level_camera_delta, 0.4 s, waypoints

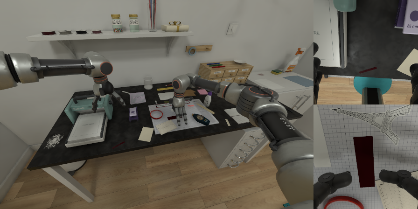R 131 534 577, 0 100 1, 25 1 -97, 35, tips 0 -27 129, 23 102 129, 0 25 131, -23 102 129. L -257 394 489, 0 100 0, 98 0 21, 126, tips 0 76 145, 23 -74 147, 0 -74 147, -23 -74 147. Camera 573, 0 62 79, 100 0 0

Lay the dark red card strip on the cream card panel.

R500538501500500500499t500500500i500500500m500500500r500500500 L500500500
